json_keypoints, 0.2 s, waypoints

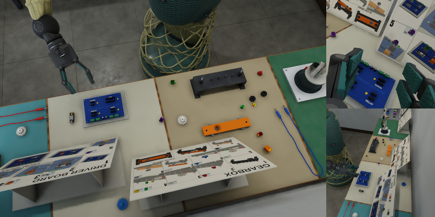R 791 23 156, 37 79 -50, 89 -45 -4, 66. Base. Camera 956 476 924, -30 -18 -94, -53 85 1
{"arm": {"points": [746.5, -71.6, 215.6, 752.6, 41.9, 158.0, 829.3, 3.5, 154.4]}, "base": [0.0, 0.0, 0.000]}

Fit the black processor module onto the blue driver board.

{"arm": {"points": [779.7, -71.5, 201.7, 802.0, 36.0, 137.2, 871.6, -14.0, 134.8]}}
